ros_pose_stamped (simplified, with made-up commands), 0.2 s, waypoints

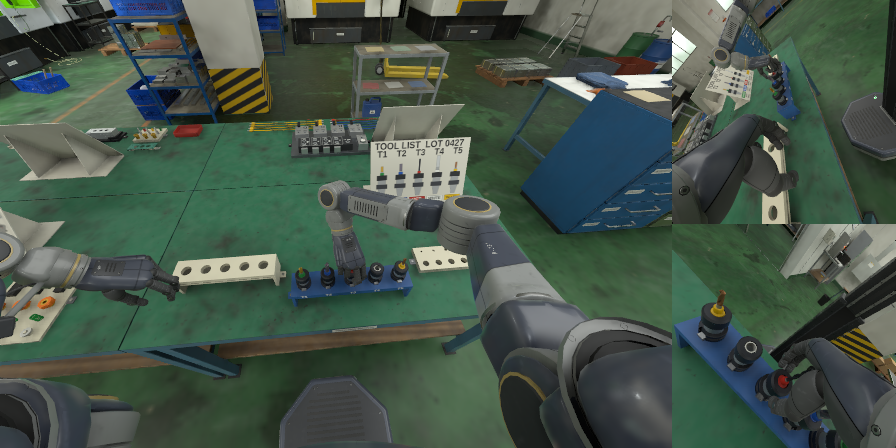R 430 -86 143, -1 0 -100, -97 -26 1, 45, tips 15 17 124, 23 77 125, 6 77 125, -10 41 66, -21 40 59. L 341 374 255, 0 0 -100, -25 97 0, 40, tips 15 -19 124, 24 -74 125, 7 -74 125, -10 -40 66, -21 -39 60. Base. Camera 111 -5 742, 64 -6 -77, -9 -100 0
right_pose: {position: {x: 0.4298, y: -0.0855, z: 0.1434}, orientation: {x: 0.793, y: -0.609, z: -0.002, w: 0.002}}
right_gripper: {position: 0.0453}
right_thumb: {thumb_x: 0.0152, thumb_y: 0.0166, thumb_z: 0.1241}
right_index: {index_x: 0.0234, index_y: 0.0771, index_z: 0.1250}
right_middle: {middle_x: 0.0063, middle_y: 0.0766, middle_z: 0.1253}
right_ring: {ring_x: -0.0098, ring_y: 0.0405, ring_z: 0.0660}
right_little: {little_x: -0.0212, little_y: 0.0396, little_z: 0.0594}
left_pose: {position: {x: 0.3407, y: 0.3740, z: 0.2553}, orientation: {x: 0.126, y: -0.992, z: 0.000, w: 0.000}}
left_gripper: {position: 0.0399}
left_thumb: {thumb_x: 0.0146, thumb_y: -0.0194, thumb_z: 0.1240}
left_index: {index_x: 0.0235, index_y: -0.0743, index_z: 0.1254}
left_middle: {middle_x: 0.0066, middle_y: -0.0745, middle_z: 0.1254}
left_ring: {ring_x: -0.0095, ring_y: -0.0404, ring_z: 0.0664}
left_little: {little_x: -0.0210, little_y: -0.0387, little_z: 0.0598}
base: {forward: 0.0000, left: 0.0000, turn_left: 0.000}

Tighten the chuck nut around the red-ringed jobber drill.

right_pose: {position: {x: 0.4297, y: -0.0852, z: 0.1435}, orientation: {x: 0.793, y: -0.610, z: -0.002, w: 0.002}}
right_gripper: {position: 0.0443}
right_thumb: {thumb_x: 0.0153, thumb_y: 0.0185, thumb_z: 0.1241}
right_index: {index_x: 0.0234, index_y: 0.0755, index_z: 0.1250}
right_middle: {middle_x: 0.0063, middle_y: 0.0747, middle_z: 0.1254}
right_ring: {ring_x: -0.0099, ring_y: 0.0406, ring_z: 0.0662}
right_little: {little_x: -0.0209, little_y: 0.0396, little_z: 0.0594}
left_pose: {position: {x: 0.3406, y: 0.3742, z: 0.2553}, orientation: {x: 0.126, y: -0.992, z: 0.000, w: 0.000}}
left_gripper: {position: 0.0402}
left_thumb: {thumb_x: 0.0147, thumb_y: -0.0190, thumb_z: 0.1240}
left_index: {index_x: 0.0236, index_y: -0.0739, index_z: 0.1254}
left_middle: {middle_x: 0.0067, middle_y: -0.0744, middle_z: 0.1254}
left_ring: {ring_x: -0.0096, ring_y: -0.0405, ring_z: 0.0659}
left_little: {little_x: -0.0213, little_y: -0.0391, little_z: 0.0594}
base: {forward: 0.0000, left: -0.0001, turn_left: 0.000}
